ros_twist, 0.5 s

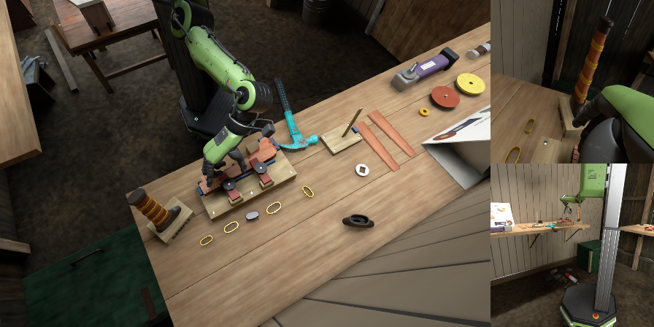R 427 -727 981, 22 -22 -95, -71 -70 0, 65, tips 15 -1 125, 18 98 126, 4 60 113, -11 45 100. Base. Camera 578 -959 1623, -17 40 -90, 93 38 -1

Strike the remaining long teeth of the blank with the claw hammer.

twist: {linear: {x: 0.000, y: 0.000, z: 0.000}, angular: {x: 0.00, y: 0.00, z: 0.00}}
gripper: {position: 0.096}
thumb: {thumb_x: 0.002, thumb_y: -0.004, thumb_z: -0.001}
index: {index_x: 0.005, index_y: 0.004, index_z: 0.000}
middle: {middle_x: 0.000, middle_y: 0.032, middle_z: 0.002}
ring: {ring_x: 0.000, ring_y: 0.072, ring_z: 0.005}
cmd_vel: {linear: {x: 0.000, y: 0.000}, angular: {z: 0.000}}
